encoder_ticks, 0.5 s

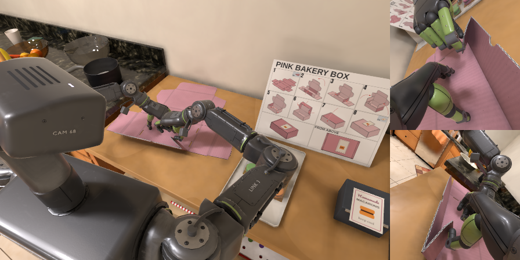R joints 75 22 -80 89 101 -47 -33, 460 85 61, 0 25 -97, 3 97 25, 29, tips 16 17 107, 16 78 107, 6 44 74, -10 40 66, -21 39 60. L joints 78 45 -86 82 111 -58 -53, 529 161 15, 3 -2 -100, -18 98 -3, 96, tips 16 10 122, 21 -106 124, 4 -106 125, -13 -107 122, -28 -104 102. Torso joints 387. Base. Camera -79 -308 714, 64 33 -69, 40 -92 -7
2901,2304,1134,3062,3201,1508,1677,29,16,17,107,16,78,107,6,44,74,-10,40,66,-21,39,60,2936,2557,1074,2976,3314,1393,1442,96,16,10,122,21,-106,124,4,-106,125,-13,-107,122,-28,-104,102,387,0,0,2048

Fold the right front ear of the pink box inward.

2924,2401,1116,3111,3076,1575,1887,29,15,16,107,15,78,107,6,44,74,-10,40,66,-21,39,60,2926,2550,1061,2967,3305,1392,1443,96,19,9,123,21,-106,124,3,-105,127,-13,-107,122,-28,-104,102,387,0,0,2048
